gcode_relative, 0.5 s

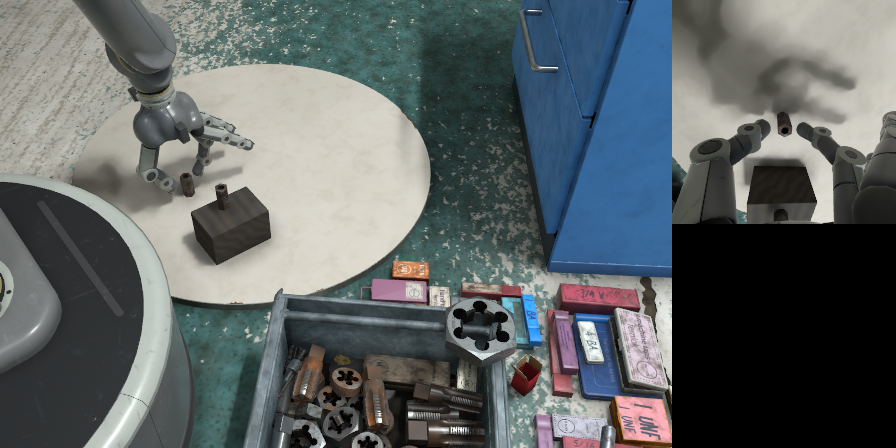R 479 260 67, 9 0 -100, 100 3 9, 35, tips 0 -31 176, 30 124 157, 0 28 178, -30 124 157. Camera 102 -667 929, 43 55 -72, 78 -62 0

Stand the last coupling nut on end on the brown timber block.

G91 G1 X0.3 Y0.2 Z-5.1 A0.0 B0.0 C0.0 S25.0
M100 (thumb) 0.0 3.8 -0.7
M100 (index) 0.0 -1.0 0.3
M100 (middle) 0.0 -5.3 -0.2
M100 (ring) 0.0 -1.0 0.3
